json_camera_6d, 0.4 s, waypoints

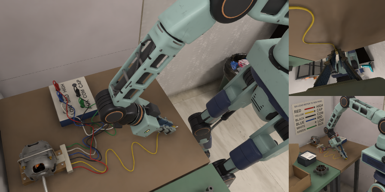R 81 104 786, 59 28 76, -33 -77 55, 12. Base. Camera 705, 10 -60 -79
{"arm": {"position": [0.081, 0.104, 0.786], "rotation": [-0.735, 0.574, 0.361, -0.332, -0.769, 0.546], "gripper": 0.012}, "base": [0.000, 0.000, 0.000]}

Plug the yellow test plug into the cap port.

{"arm": {"position": [0.026, 0.030, 0.736], "rotation": [-0.925, 0.367, 0.095, -0.266, -0.807, 0.528], "gripper": 0.000}, "base": [0.000, 0.000, 0.000]}
